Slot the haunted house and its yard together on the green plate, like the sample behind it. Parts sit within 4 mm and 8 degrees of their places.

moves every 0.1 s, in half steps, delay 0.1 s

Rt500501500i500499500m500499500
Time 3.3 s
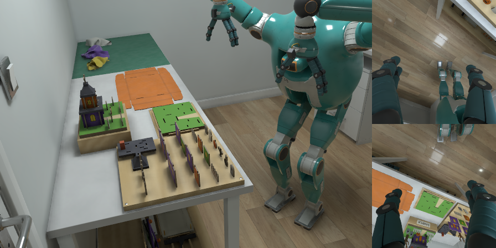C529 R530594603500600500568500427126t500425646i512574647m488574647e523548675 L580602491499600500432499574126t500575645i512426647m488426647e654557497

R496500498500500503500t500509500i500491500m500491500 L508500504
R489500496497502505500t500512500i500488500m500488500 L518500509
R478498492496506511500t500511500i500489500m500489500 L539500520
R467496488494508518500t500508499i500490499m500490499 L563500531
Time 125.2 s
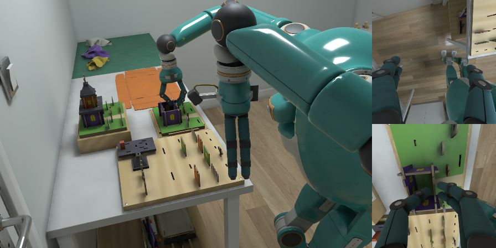C529 R479639554505600502597495523013t500484646i512514647m488515647e540563589 L516589388499600501502499600126t500575645i512426647m488426647e558557331

R491456443e472480479
R486464419e462486469
R484470403e452490459
R483474396498500501500e448488452
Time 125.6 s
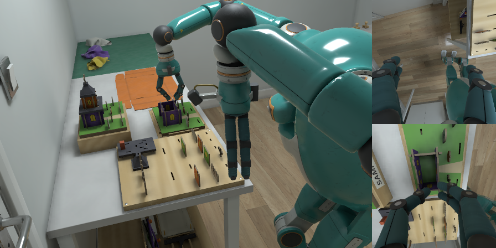C529 R477629544505600502597495523013t500484646i512514647m488515647e535560585 L516589388499600501502499600126t500575645i512426647m488426647e557557331

R483480396e447492447
R484482394
R484486394
R482486391498498501500
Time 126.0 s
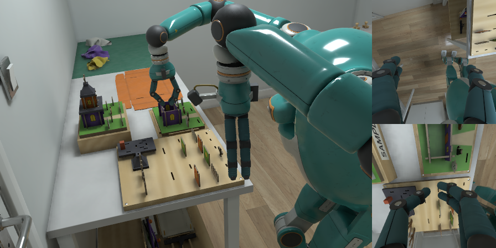C529 R473624518504600502597496523013t500484646i512514647m488515647e521558570 L516589388499600501502499600126t500575645i512426647m488426647e557558331

R483490393
R483492393500500503500
R482492394
R482494394497500503500e467494414
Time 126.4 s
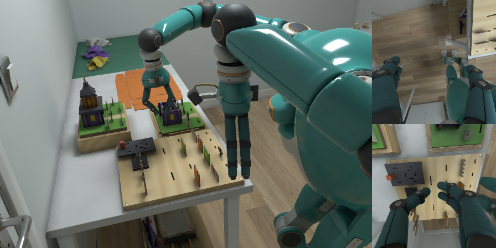C529 R469622498503600502597497524013t500484646i512514647m488515647e513558557 L516589388499600501502499600126t500575645i512426647m488426647e557558331

R483496393e471498410
R483498393
R483504393
R483504396500498503500
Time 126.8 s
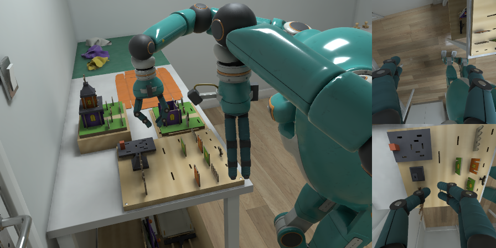C529 R466621475502600501597498524013t500484646i512514647m488515647e506558538 L516589388499600501502499600126t500575645i512426647m488426647e558557331

R483506396
R484510400
R484516407
R485522424498500504500
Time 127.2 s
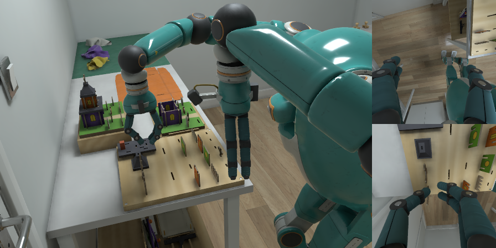C529 R462622453501600501597499524013t500484646i512514647m488515647e504561514 L516589388499600501502499600126t500575645i512426647m488426647e557557331

R489524445
R493522469
R496518485
R498510494
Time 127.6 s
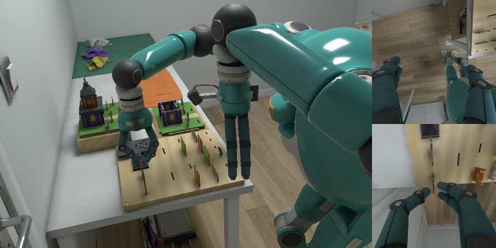C529 R460627440499600501597501525013t500484646i512514647m488515647e506567499 L516589388499600501502499600126t500575645i512426647m488426647e558557331

hold
R500500500
hold
hold
R498512501
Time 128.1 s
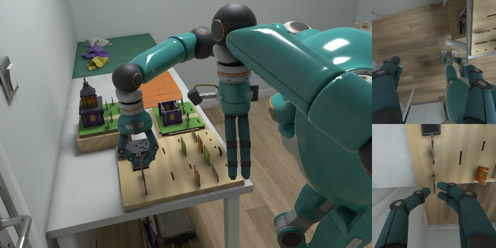C529 R459628439499600500597501525013t500484646i512514647m488515647e506567498 L516589388499600501502499600126t500575645i512426647m488426647e558557331

R498528501501500502500
R498544501
R499554498
R500556500
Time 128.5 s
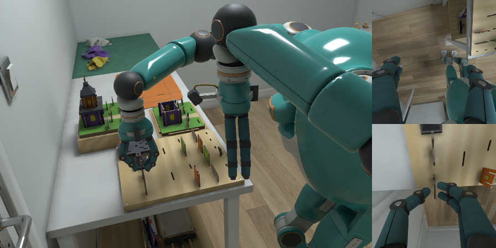C529 R459635440498600501597501525013t500484646i512514647m488515647e506570498 L516589388499600501502499600126t500575645i512426647m488426647e558557331

R500550500
R498536501
R498524501
hold
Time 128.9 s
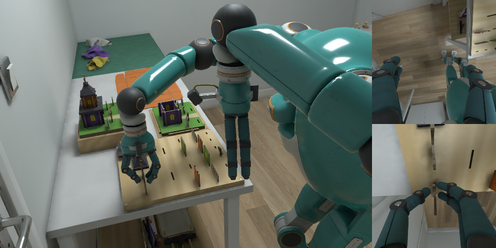C529 R459644440498600501597501525013t500484646i512514647m488515647e506576498 L516589388499600501502499600126t500575645i512426647m488426647e558557331

R500502500
Rt500504500i500495500m500495500
Rt500505500m500494500
Rt500505500i500495500m500494500
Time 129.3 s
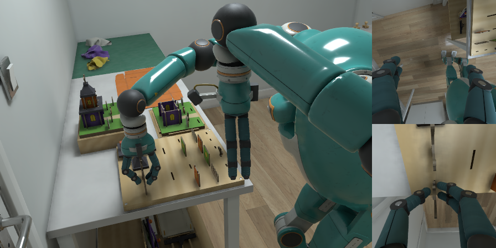C529 R459645440498600501597501525008t500487646i512512647m488512647e506576498 L516589388499600501502499600126t500575645i512426647m488426647e558557331

Rt500505500i500494500m500494500
Rt500505500i500494500m500494500
Rt500501499i500499499m500498499
Rt500504498i500498498m500497498
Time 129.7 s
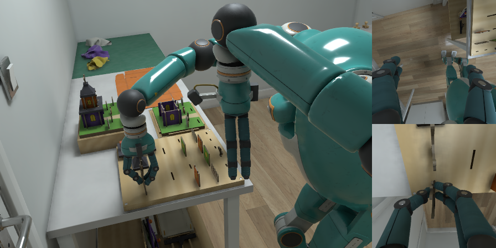C529 R459645440498600501597501525001t500490646i512508648m488508648e506576498 L516589388499600501502499600126t500575645i512426647m488426647e558557331

Rt500507496i500495497m500495497
Rt500509496i500494497m500493497
hold
hold
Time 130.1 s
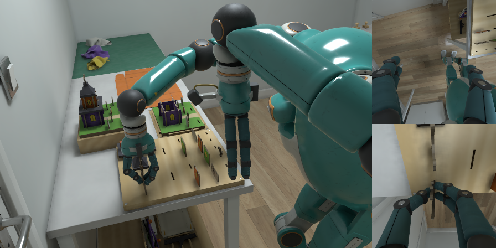C529 R459645440498600501597501525000t500491645i512508646m488508647e506576498 L516589388499600501502499600126t500575645i512426647m488426647e558557331

R500492500i500494498
R500482500
R500468500
R501458502
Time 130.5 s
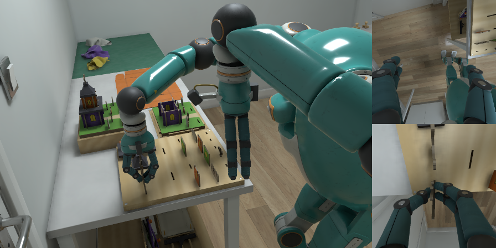C529 R459641440498600501597501525000t500491645i512508646m488507647e506574498 L516589388499600501502499600126t500575645i512426647m488426647e558557331

R502438509
R501422520
R503416539
R504420559
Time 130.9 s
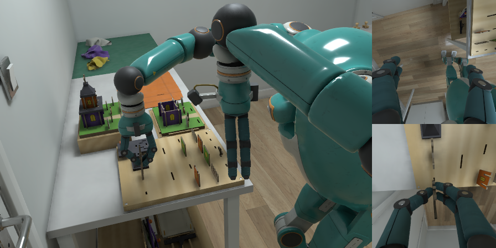C529 R459626444498600501597502525000t500491645i512508646m488507647e505565504 L516589388499600501502499600126t500575645i512426647m488426647e558557331

R504430579
R504442592500500497500
R503452600
R503462606500500497500
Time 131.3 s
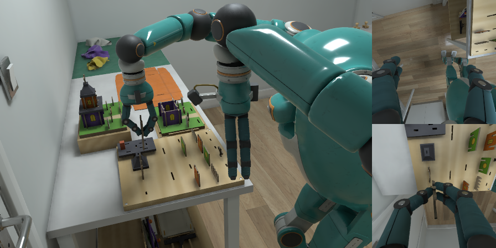C529 R460614460499600501597501524000t500491645i512508646m488507647e505558518 L516589388499600501502499600126t500575645i512426647m488426647e558557331

R504472607e515478596
R505480609500500497500e520482592
R504486610e523486586
R502492611e526494584
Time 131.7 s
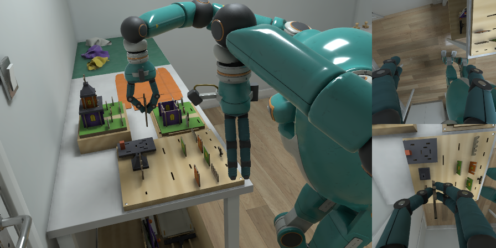C529 R461608486500600501597500524000t500491645i512508646m488507647e509553544 L516589388499600501502499600126t500575645i512426647m488426647e558557331

R502496611500500497500
R504500610
R504506610
R504508610502500499500
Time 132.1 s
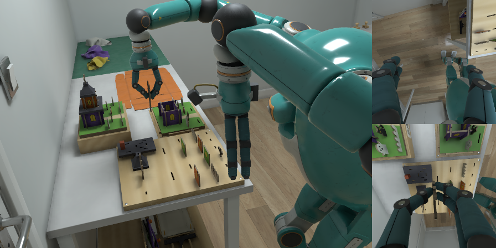C529 R462608507502600500597498524000t500491645i512508646m488507647e514553557 L516589388499600501502499600126t500575645i512426647m488426647e558557331

R504510610
R504514610503500497500
R504520610
R502524608500500497500
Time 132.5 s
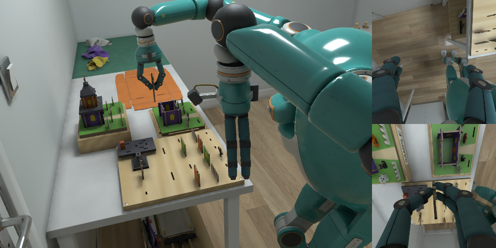C529 R463611531503600501597497524000t500491645i512508646m488507647e523555571 L516589388499600501502499600126t500575645i512426647m488426647e558557331

R501528607e535508541
R503530606
R503536603502500499500
R503542600
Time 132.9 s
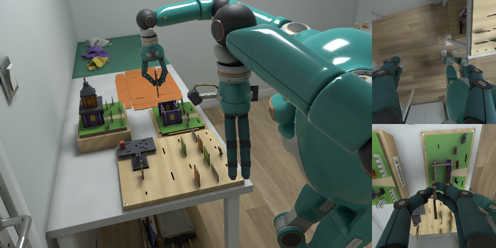C529 R463617554504600501597495524000t500491645i512508646m488507647e530558580 L516589388499600501502499600126t500575645i512426647m488426647e558557331

R503550593502502499500
R503556580
R502558557
R502558537
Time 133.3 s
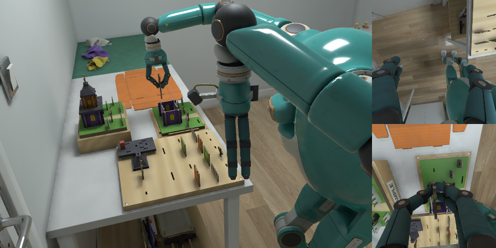C529 R464630573506600501597494524000t500491645i512508646m488507647e535564586 L516589388499600501502499600126t500575645i512426647m488426647e558557331

R501552520
R499544506
R500530500
R502518499
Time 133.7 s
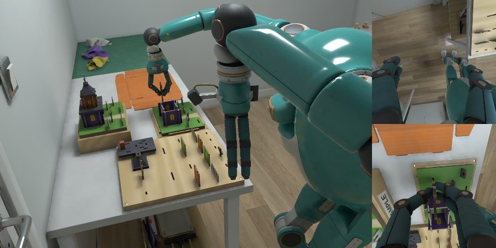C529 R464639576506600501597494524000t500491645i512508646m488507647e535567586 L516589388499600501502499600126t500575645i512426647m488426647e558557331

hold
R500502500
hold
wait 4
R500502500500498500500
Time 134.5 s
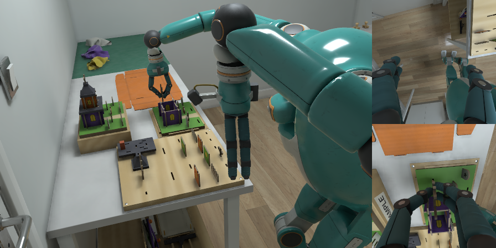C529 R464640576505600501597494524000t500491645i512508646m488507647e535568586 L516589388499600501502499600126t500575645i512426647m488426647e557557331

R500504500
R500506500500496497500
R500506500500496497500
R500506500
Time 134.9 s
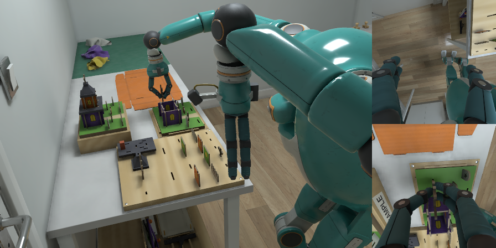C529 R464641576507600501596493526000t500491645i512508646m488507647e534568586 L516589388499600501502499600126t500575645i512426647m488426647e558557331

R501504502500498500500
R501504502
R500504500
R500506500
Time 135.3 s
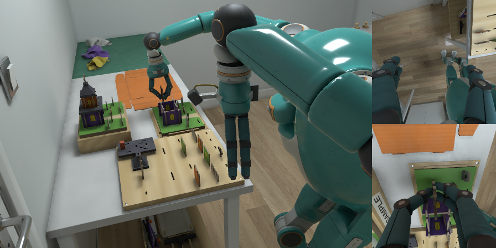C529 R465642576507600501596493527000t500491645i512508646m488507647e534569586 L516589388499600501502499600126t500575645i512426647m488426647e557557331

R500508500
R500506500
R500504500
hold
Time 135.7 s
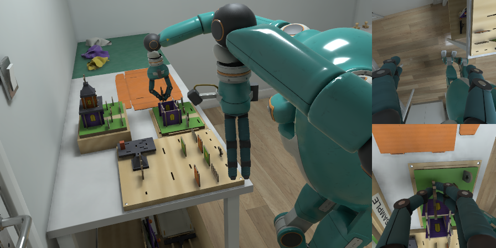C529 R465643576507600501596493527000t500491645i512508646m488507647e534569586 L516589388499600501502499600126t500575645i512426647m488426647e558557331

R500502500
hold
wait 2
R499506498
R499510498
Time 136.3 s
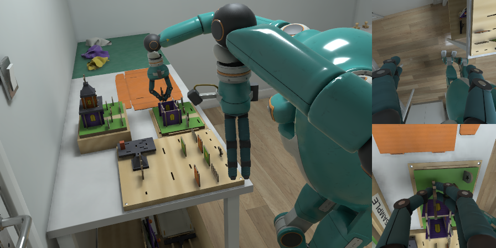C529 R465644576507600501596493527000t500491645i512508646m488507647e534569586 L516589388499600501502499600126t500575645i512426647m488426647e558557331

R500512500
R500508500t500506498i500495498m500495498
R500506500t500502499i500498499m500498499
R500504500t500499500i500501500m500501500
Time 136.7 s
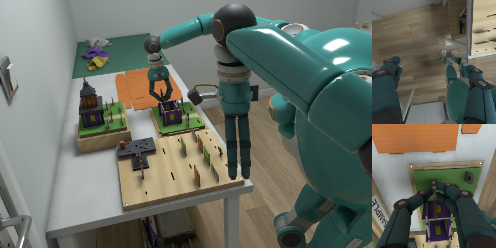C529 R464646576507600501596493527000t500491645i512508646m488508647e533570586 L516589388499600501502499600126t500575645i512426647m488426647e558557331

Rt500498500i500502500m500502500
Rt500497500i500504500m500504500
Rt500496500i500505500m500505500
Rt500496500i500505500m500505500
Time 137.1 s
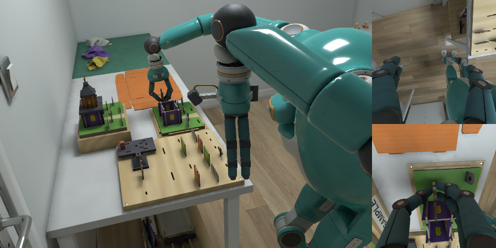C529 R464646576507600501596493527005t500488645i512511646m488510647e533570586 L516589388499600501502499600126t500575645i512426647m488426647e557557331

hold
Rt500498500
hold
hold
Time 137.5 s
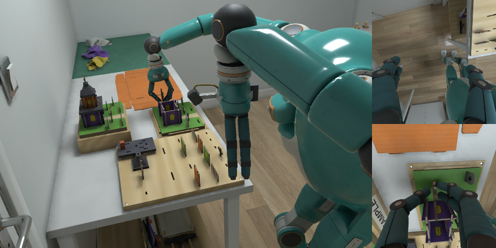C529 R464646576507600501596493527013t500484645i512515647m488514647e533570586 L516589388499600501502499600126t500575645i512426647m488426647e558557331

hold
hold
hold
hold
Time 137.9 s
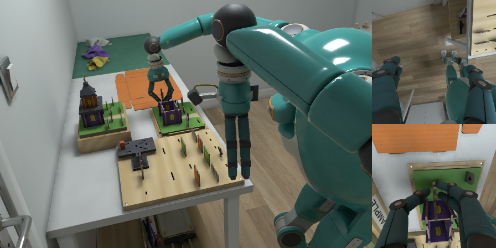C529 R464646576507600501596493527013t500484645i512515647m488514647e533570586 L516589388499600501502499600126t500575645i512426647m488426647e558557331

hold
R500488500
R500472500
R500450500e504474499
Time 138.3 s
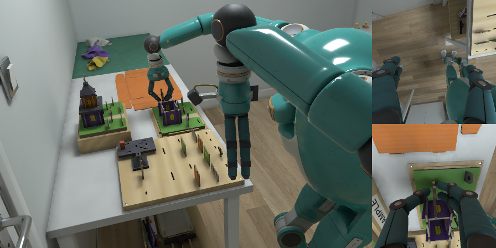C529 R464644576507600501596493527013t500484645i512515647m488514647e533570586 L516589388499600501502499600126t500575645i512426647m488426647e557557331

R500436500
R500434497
R501444492497500500500
R496452470490500498500
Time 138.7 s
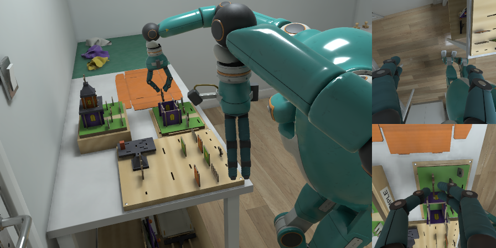C529 R465632576507600501596493527013t500484645i512515647m488514647e535565586 L516589388499600501502499600126t500575645i512426647m488426647e558557331

R493462447483500495500
R490472421478500495500
R489478406472502494500
R489484401471502493500
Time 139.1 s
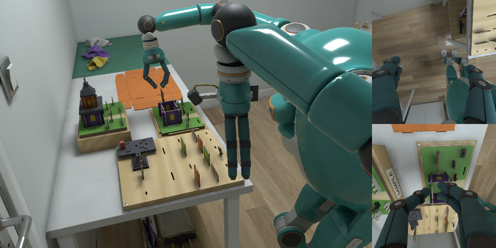C529 R463624562509599488596494527013t500484645i512515647m488514647e532563584 L516589388499600501502499600126t500575645i512426647m488426647e558557331

R489488401471502493500
R488492399469502494500e474510477
R488496399469502494500e476508476
R488498399469502494500
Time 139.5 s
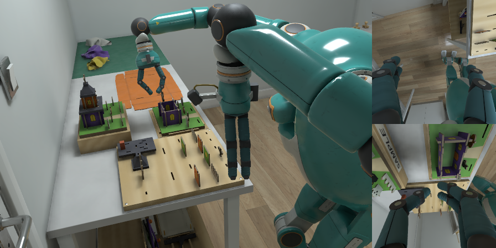C529 R461621540514593467596495527013t500484645i512515647m488514647e526565579 L516589388499600501502499600126t500575645i512426647m488426647e557557331

R488498399471502495500
R489502401471502495500
R490502398469502494500
R488506399469502494500
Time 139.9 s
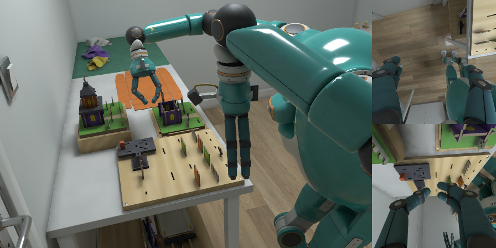C529 R458621515518582445596497526013t500484645i512515647m488514647e519571572 L516589388499600501502499600126t500575645i512426647m488426647e557557331

R489508401469502494500
R489510401471502495500
R488512399471502495500
R488516399471502495500
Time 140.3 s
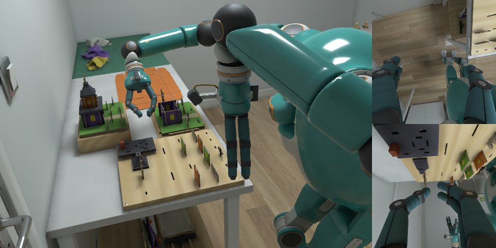C529 R456623495520569430597498526013t500484645i512515647m488514647e515577566 L516589388499600501502499600126t500575645i512426647m488426647e557557331

R488520402469502494500
R490522408472502494500
R491526415476502496500
R493530431479502496500
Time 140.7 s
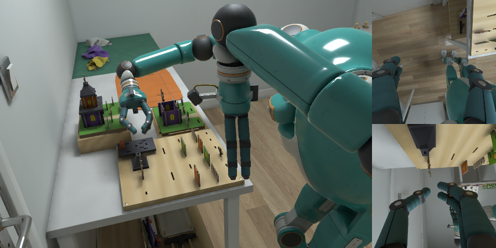C529 R454627474522552417597499525013t500484645i512515647m488514647e510587556 L516589388499600501502499600126t500575645i512426647m488426647e557557331

R496530450483502498500
R496526473
R497518487497500500500
R499510496
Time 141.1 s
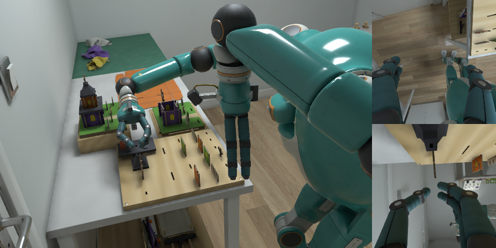C529 R453632464522543413597500525013t500484645i512515647m488514647e508596548 L516589388499600501502499600126t500575645i512426647m488426647e557557331

hold
hold
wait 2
R503508500
R506516501
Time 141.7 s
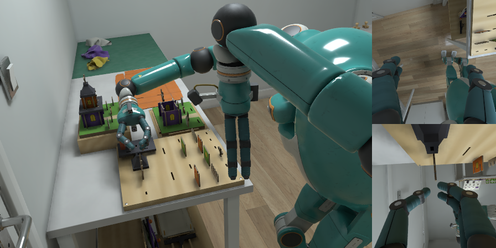C529 R453633464522543413597500525013t500484645i512515647m488514647e508597547 L516589388499600501502499600126t500575645i512426647m488426647e558557331

R506526501499500498500
R503532500
R502536499
R500534500
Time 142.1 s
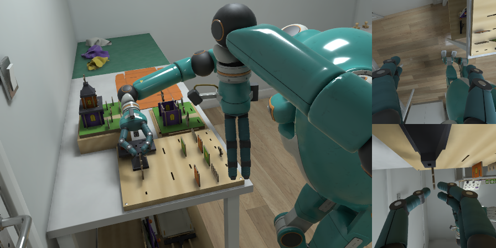C529 R454639464523542412597500525013t500484645i512515647m488514647e508599547 L516589388499600501502499600126t500575645i512426647m488426647e558557331

R500524500
R500516500
R500506500
hold
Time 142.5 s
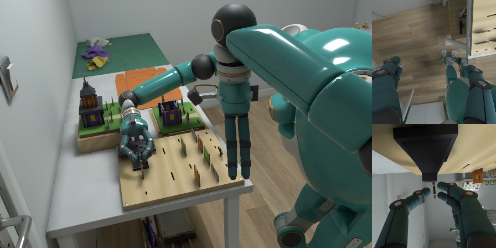C529 R454643464523542412597500525013t500484645i512515647m488514647e508602545 L516589388499600501502499600126t500575645i512426647m488426647e558557331

hold
Rt500505500i500495500m500495500
hold
Ri500495500m500494500
Rt500505500i500495500m500494500
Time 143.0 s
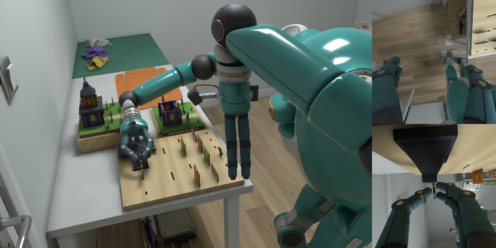C529 R454643464523542412597500525006t500488645i512511647m488511647e508602545 L516589388499600501502499600126t500575645i512426647m488426647e558557331

Rt500504500i500495500m500494500
Rt500500501i500495500m500498500
Rt500502499i500498499m500497498
Rt500506497i500497498m500495497
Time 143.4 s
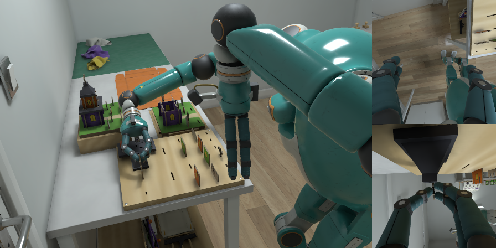C529 R454643464523542412597500525001t500489646i512508647m488508648e508602545 L516589388499600501502499600126t500575645i512426647m488426647e558557331

hold
Rt500507497i500496498m500495498
hold
hold
R500492500
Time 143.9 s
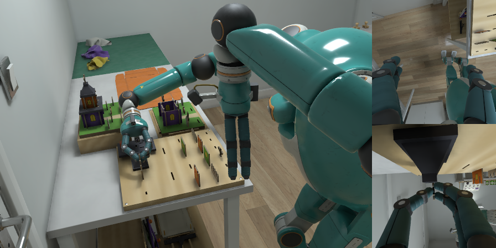C529 R454643464523542412597500525000t500490645i512508646m488507647e508602545 L516589388499600501502499600126t500575645i512426647m488426647e558557331

R500484500e498484507
R500472500
R500464503
R503454513500504500500
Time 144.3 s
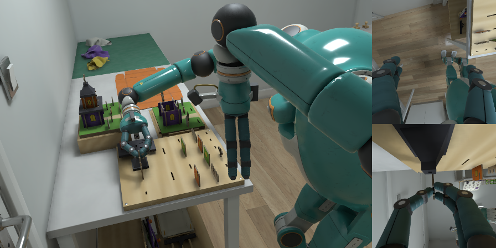C529 R454639464523543412597500525000t500490645i512508646m488507647e508600546 L516589388499600501502499600126t500575645i512426647m488426647e557557331

R505450529500510500500
R508446555500520500500
R512446575500528500500
R517452589500534500500
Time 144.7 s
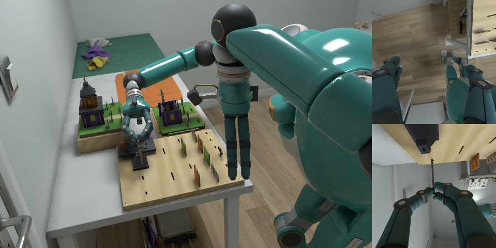C529 R455628473513543410599500514000t500490645i512508646m488507647e512594559 L516589388499600501502499600126t500575645i512426647m488426647e558557331

R518456593499536498500
R518462596499536498500
R518468593500534500500
R518470593500536500500
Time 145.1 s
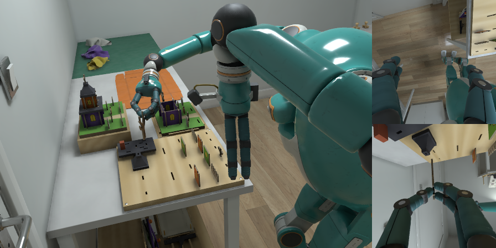C529 R458619493488542410599500487000t500490645i512508646m488507647e527585581 L516589388499600501502499600126t500575645i512426647m488426647e558557331

R516474593499536498500
R517478594499536498500
R516478593500534500500
R516480593502534499500
